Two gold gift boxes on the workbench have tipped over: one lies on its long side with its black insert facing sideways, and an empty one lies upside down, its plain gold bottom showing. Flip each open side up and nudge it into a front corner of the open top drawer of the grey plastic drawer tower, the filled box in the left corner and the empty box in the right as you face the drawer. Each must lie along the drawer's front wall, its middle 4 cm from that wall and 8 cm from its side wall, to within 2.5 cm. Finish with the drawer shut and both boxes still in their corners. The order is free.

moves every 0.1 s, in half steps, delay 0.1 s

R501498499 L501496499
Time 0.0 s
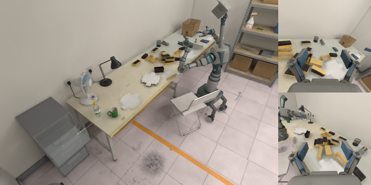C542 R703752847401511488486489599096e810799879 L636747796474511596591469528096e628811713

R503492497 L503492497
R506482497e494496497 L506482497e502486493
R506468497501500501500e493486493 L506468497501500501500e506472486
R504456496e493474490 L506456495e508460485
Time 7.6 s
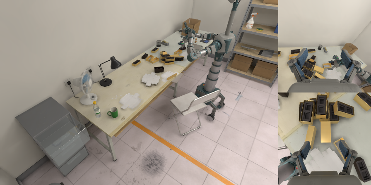C542 R649803857446583488476498597086e759771869 L626702786463511592587469539096e641741670

R481586504504504477500
R487576501503502480500
R492556500503502486500
R497534500503502492500
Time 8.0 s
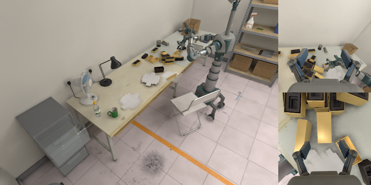C542 R644821857460591490477500597086e748773861 L626702786463511592587469539096e641741670

R500514500
hold
hold
hold
hold
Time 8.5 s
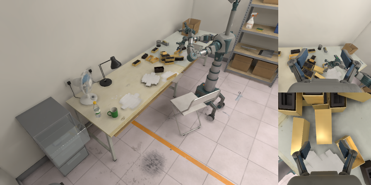C542 R644825857462592492478500597086e745773859 L626702786463511592587469539096e641741670

R506496500
R507494499
hold
hold
hold
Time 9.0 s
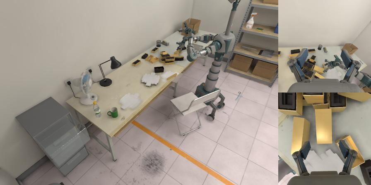C542 R644825857462592492478500597086e746773859 L626702786463511592587469539096e641741670

R501506499
R500518497
R497536494
R495548494
R495552494500500500500
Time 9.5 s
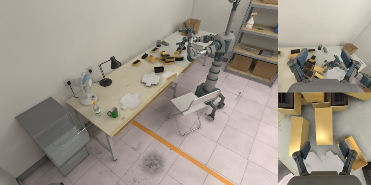C542 R643829856462592491478500597086e745775857 L626702786463511592587469539096e641741670

R494548497
R496542498500500500500
R499534499
R500524500
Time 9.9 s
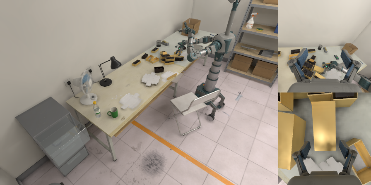C542 R642840856463592491477500597086e742778852 L626702786463511592587469539096e641741670

R501514499
R501504499
hold
hold
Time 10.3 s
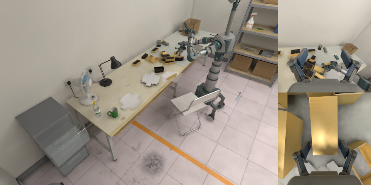C542 R641845855462592491477500597086e740779850 L626702786463511592587469539096e641741670

R504496499500500500478
hold
hold
hold
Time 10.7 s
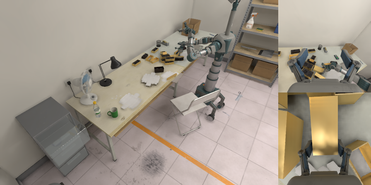C542 R641845855463592491477500597065e740779850 L626702786463511592587469539096e641741670

hold
hold
R507486502
R510474502
R514456503
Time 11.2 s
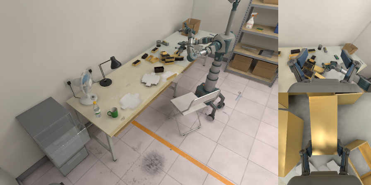C542 R642843856463592491477500597065e741779851 L626702786463511592587469539096e641741670

R517440501
R521428502499502501500
R523424501493504501500
R521426499487506501500
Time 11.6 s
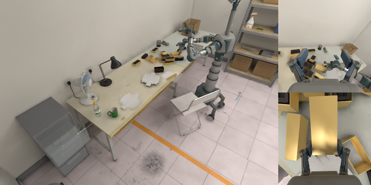C542 R645831856462592491478500598065e746776857 L626702786463511592587469538096e641741670

R519430496480510502500
R517434492473514503500
R517436489470518503500e514502509 L504498502
R516436488467518503500 L507504504499500496500
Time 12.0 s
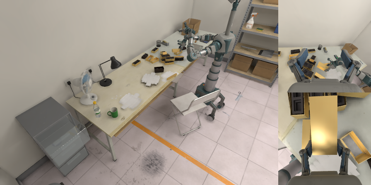C542 R648817855459589480487515598065e751773863 L626702786463511592587469539096e641741670

R516438488467520503500 L510510510499502490500
R516436491467520503500 L514522520499506482500
R516438491467518503500 L518532527499508473500
R517438489467518503500 L519538532500508467500
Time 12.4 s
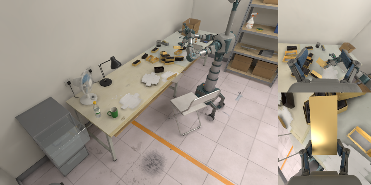C542 R651803853453582467501538592065e755774865 L628706789467515593584460536096e640742672

R517438489469518505500 L520542536500508465500
R517438489469518505500 L521544537500510465500
R514438489467518503500 L521544537500510465500
R516444491467518503500 L522542535500510465500
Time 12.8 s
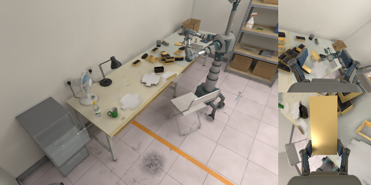C542 R654791851445571456512559580065e760775867 L631716797478522595573439531096e638747678

R517450489469518505500 L523542536498510463500
R517456489469520505500 L521542537500510462500
R516460491469520505500 L521542537500510465500
R514462489467518503500 L521544537500510465500
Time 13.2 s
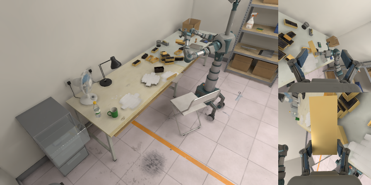C542 R657781849436558449521576562065e765778868 L635726805492526596556421526096e636752684

R516464491467518503500 L523544536500510465500
R516462491469518505500 L522542535500510465500
R517464489467518506500 L522542535501510463500
R517464489467518506500 L521542537500510462500
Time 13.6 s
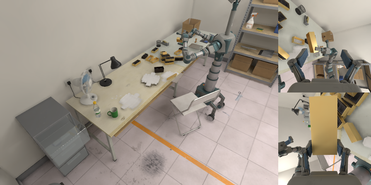C542 R660773847427544447525589538065e771782868 L639736813507526596535409523096e635760690

R516464491469520505500e519528488 L521542537500510465500
R516462491469520505500 L520542536500510465500e503534533
R516462491469518505500 L520542536500508465500
R516462491469518505500 L522540535500508465500
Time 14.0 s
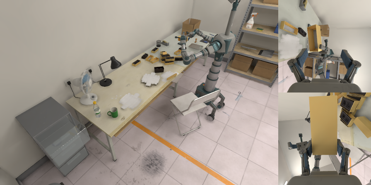C542 R663766845419529450526596512065e776788866 L643746821521523595510403521096e636768697

R514464492469518505500 L522540535500510465500
R514468492470516503500 L520538533500510467500
R513470493473516503500 L517534530500508470500
R511476495480512502500 L513524523499506479500
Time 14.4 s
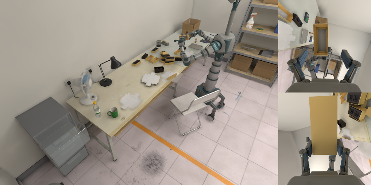C542 R665759843412516456524596487065e780792864 L646755829532516593486403521096e638776704

R510484496489508502500 L510516513500504486500
R506492497
R501496499499500501500 L503500500
R501496499
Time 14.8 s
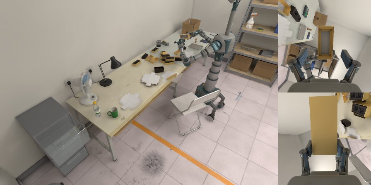C542 R666757843409512459522595479065e782794862 L648759831536512593478405521096e641781707

hold
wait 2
L504494499
L507492499
hold
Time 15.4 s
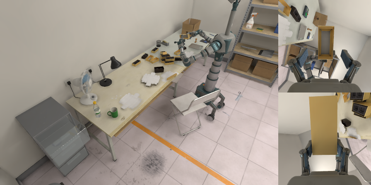C542 R666757843410512459522595479065e782794862 L648759831536513593478405521096e640781707

hold
hold
L510498513
L519498529
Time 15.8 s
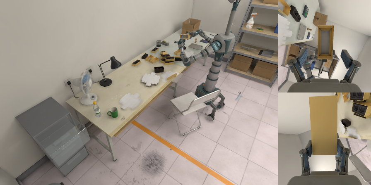C542 R666757843410512459522595479065e782794862 L648758831536513593478405521096e640780707

L531498548
L536500559
L534502559
L527502552
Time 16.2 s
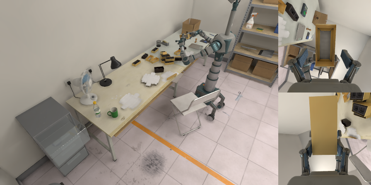C542 R666757843410512459522595479065e782794862 L653759840536513592478405522096e640781716

L520500536
L512500522
hold
hold
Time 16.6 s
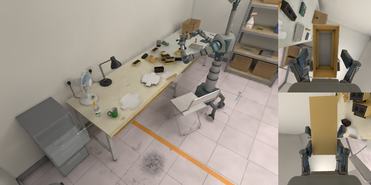C542 R666757843410512459522595479065e782794862 L657760849536513593478405522096e641781724

L503496497500500500468
hold
hold
hold
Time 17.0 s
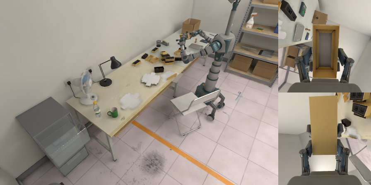C542 R666757843410512459522595479065e782794862 L657760849536513593478405522069e641781724

hold
hold
R501496499500500500521
hold
hold
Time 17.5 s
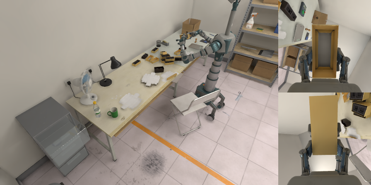C542 R666757843410512459522595479069e782794862 L657760849536513592478405522065e641781724

hold
hold
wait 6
R500498497
hold
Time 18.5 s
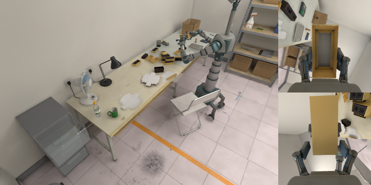C542 R666757843410512459522595479086e782794862 L657760849536513593478405522066e641781724

hold
hold
R515494505 L496498493
R529494511 L488498484
R546494520503500500500 L480498472499500501500
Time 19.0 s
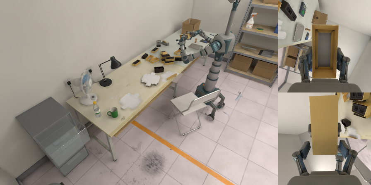C542 R667757843410512459522595479086e783794862 L657760849536513592478405522066e641781724

R554496523504498499500 L471498464497502506500
R546504517511492498500 L467500457495504513500
R528516509519488496496 L466504452492506518500
R504530499524486494500 L469506450488510525500
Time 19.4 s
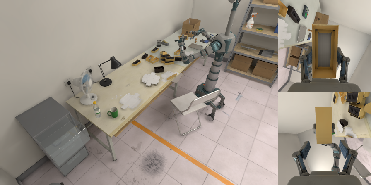C542 R677757848411514458523596483086e792793865 L651760842536516592483404524066e640780718

R486538485529484492497 L472508450486514529500
R478540480531482492500 L472508450486514532500
R475542479534480493500 L473510451485512533500
R477542481534480493500 L475508453485512533500
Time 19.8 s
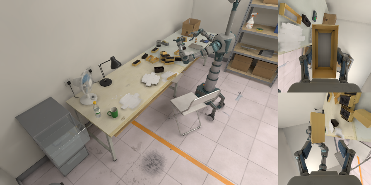C542 R675765846417528452529596506081e789790867 L644763831539532586505406533066e637774711

R478542482534482493496 L475508450485514533500
R479540481533482491500 L475508450483514532500
R479540481533482491500 L473508451483514532500
R478542482534482493500 L473508451485514533500
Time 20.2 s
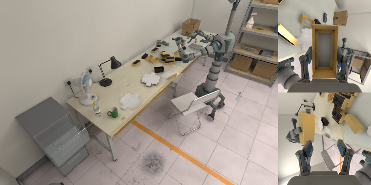C542 R670774842426545449531589533077e781786868 L638765821537551578530414542066e634767706

R478542482534482493496 L475508453485514533500
R479540484533482491500 L473508451485512533500
R479540484533482491500 L473508451485512533500
R479542484534482493500 L473508451483514535500
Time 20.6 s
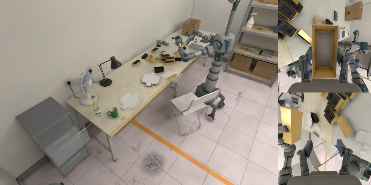C542 R664784838436561453529576558073e773783868 L632767810529567568554430546066e633761701

R478542482534482493496 L475508453485514533500
R478540482534482493500 L476508451485514533500
R479540484533482494500 L475508450485512533500
R481540485533482494500 L473506451483512532500
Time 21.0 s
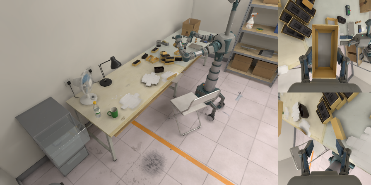C542 R659794834447575462523557579069e763779867 L626770799517580557574451546066e633756696

R482540487533482491497 L475506453483512532500
R482542490534482493500 L473506454485514533500
R486546491534482493500 L475506453485514533500
R493546496533482494500 L476504454485512531500
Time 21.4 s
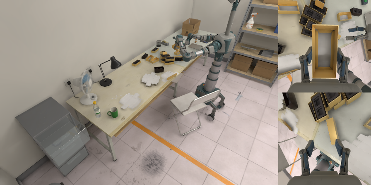C542 R654804831456586475514535593066e754776864 L619772789501588547587476543066e633753691

R494546500531482492500 L480502461486510526500
R497544503530484494500 L484502471491508520500
R499540501527486494500 L491502481494506514500
R500530503521490496500
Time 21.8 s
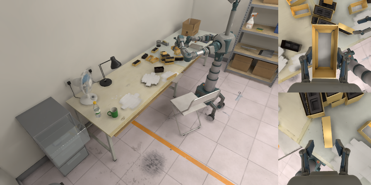C542 R652814831463592490502511599066e749774861 L614773781487591539593497537066e635750686

R500516500514492498500
R503506500
hold
L504496499
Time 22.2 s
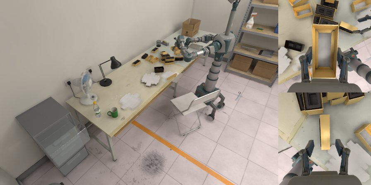C542 R652819831465594499496500600066e746774859 L613774779485591538593500536066e635750685

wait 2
L503496500
hold
R504496502
hold
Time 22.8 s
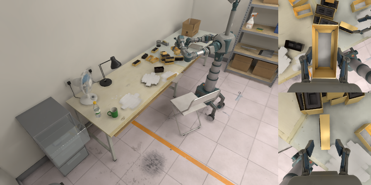C542 R652819831465594498496500600066e747774859 L613774779485591538593500536066e635750685

hold
hold
R499510499
R494524500
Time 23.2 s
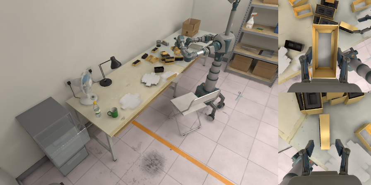C542 R652819831465594498496500600066e747774859 L613774779485591538593500536066e635750685

R492540500
R490550498
R490554498
R494546500
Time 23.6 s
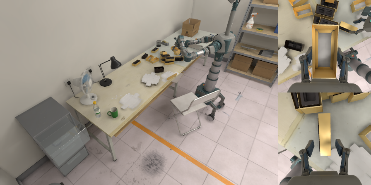C542 R649829831466594498496500600066e746777857 L613774779485591538593500536066e635750685

R499534499
R500520500
hold
R503500500
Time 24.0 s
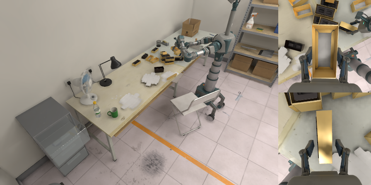C542 R648836831465594498496500600066e745780854 L613774779485591538593500536066e635750685

hold
R503496500500500500469
R503496500
hold
hold
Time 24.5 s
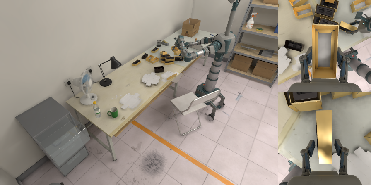C542 R648836831465594498496500600054e745780854 L613774779485591538593500536066e635750685

hold
hold
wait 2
R503490500
R504484499
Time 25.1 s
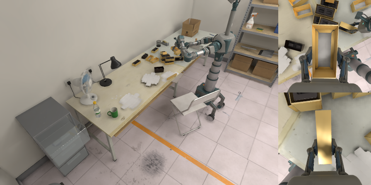C542 R648837831465594499496500600036e745780854 L613774779485591538593500536066e635750685

R503478494493500501500
R505476490486500500500
R506482483477500499500
R508488476472500499500
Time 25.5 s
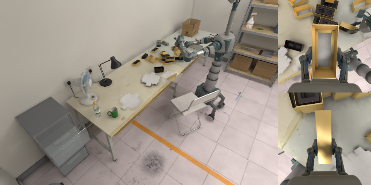C542 R649833830465594494496505600036e745779855 L613774779485591538593500536066e635750685

R508494473466500499500
R507496472465500500500
R508496471463500499500
R509496472463500499500
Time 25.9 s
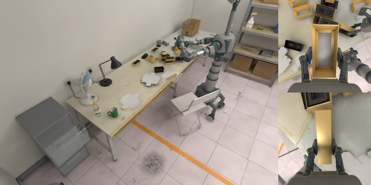C542 R649832824466590472496528596036e748782854 L613774779485591538593500536066e635750685

R509496472463500499500
R509498472463500499500
R508500479465500500500
R505504487465500500500
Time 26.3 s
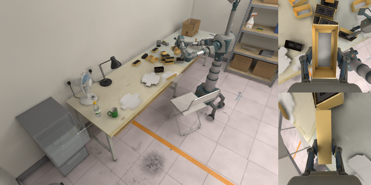C542 R651832818467580449497553585036e749787852 L613774779485591538593500536066e635750685

R504510496465500500500
R504514504467500500500
R504518510470500500500
R501516510475500499500
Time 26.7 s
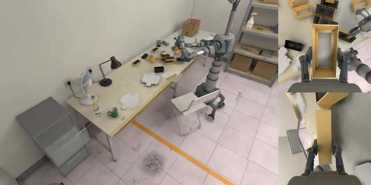C542 R651835817467564431498573568036e749791848 L613774779485591538593500536066e635750685

R503510509480500499500
R501504504487500501516
R503500503494500500500
hold
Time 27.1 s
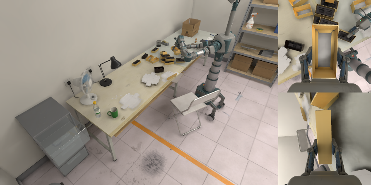C542 R651838819468553421498583556036e746791844 L613774779485591538593500536066e635750685

hold
hold
hold
R504494504
R504490510
